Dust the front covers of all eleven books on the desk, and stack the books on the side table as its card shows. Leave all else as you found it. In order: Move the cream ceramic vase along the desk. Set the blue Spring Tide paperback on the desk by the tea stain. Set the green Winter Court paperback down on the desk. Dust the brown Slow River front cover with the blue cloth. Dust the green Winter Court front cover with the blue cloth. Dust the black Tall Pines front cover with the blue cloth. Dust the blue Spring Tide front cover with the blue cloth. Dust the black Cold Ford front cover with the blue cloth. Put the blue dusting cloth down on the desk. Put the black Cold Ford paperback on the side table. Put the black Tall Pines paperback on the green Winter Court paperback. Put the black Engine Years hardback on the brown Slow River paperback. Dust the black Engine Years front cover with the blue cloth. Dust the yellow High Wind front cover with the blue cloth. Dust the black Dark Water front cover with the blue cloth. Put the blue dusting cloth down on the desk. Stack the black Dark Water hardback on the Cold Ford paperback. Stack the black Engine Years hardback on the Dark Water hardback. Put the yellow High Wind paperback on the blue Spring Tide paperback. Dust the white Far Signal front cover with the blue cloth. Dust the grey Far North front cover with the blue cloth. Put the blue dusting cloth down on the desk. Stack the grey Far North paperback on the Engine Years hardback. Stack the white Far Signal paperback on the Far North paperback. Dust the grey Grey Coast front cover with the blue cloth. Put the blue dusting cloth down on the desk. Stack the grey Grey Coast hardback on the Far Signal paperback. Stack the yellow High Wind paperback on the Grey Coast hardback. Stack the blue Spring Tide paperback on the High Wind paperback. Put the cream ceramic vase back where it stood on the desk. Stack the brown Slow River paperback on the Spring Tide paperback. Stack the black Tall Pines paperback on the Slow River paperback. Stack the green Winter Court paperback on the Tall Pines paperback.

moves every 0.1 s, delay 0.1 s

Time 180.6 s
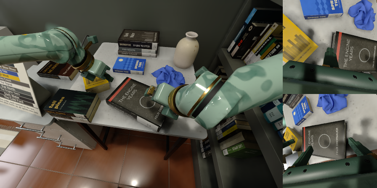C552 R519582308485581556588537471110e596512281 L471587339538587530581484444000e385533290 E509552

B508516500
B511524500
B512525500
B509519500
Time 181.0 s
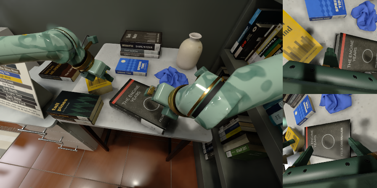C552 R519582308484581556588537471110e596512281 L471587338538587530581484444000e384533290 E509552

hold
hold
hold
hold
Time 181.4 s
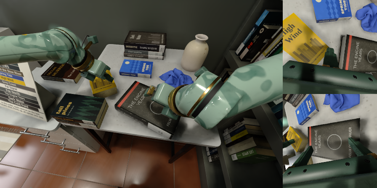C552 R519582308485581556588537471110e596512281 L471587339538587530581484444000e384533290 E509552

hold
hold
hold
hold
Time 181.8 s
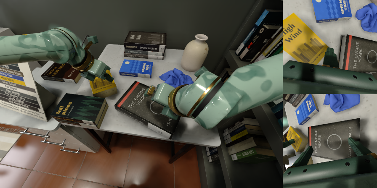C552 R519582308485581556588537471110e596512281 L471587339538587530581484444000e385533290 E509552

R503500505498501500500 L499499498499499500500
R508501512495502499494 L499497497499497500500
R516503523492503499500 L499495495498495501500
R522504531489505498494 L498494492497493501500
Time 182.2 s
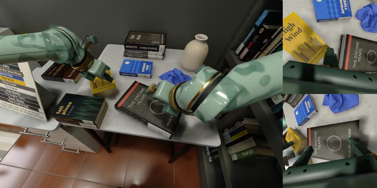C552 R521582311486583554588535469103e597513280 L471587338538588530582483445000e385532290 E509552

R526505537486506498500 L498493491496492501500
R527504539485506497495 L497492491496491501500
R528504540485506497500 L497492490495491501500
R528505540485506497495 L497492490495491501500
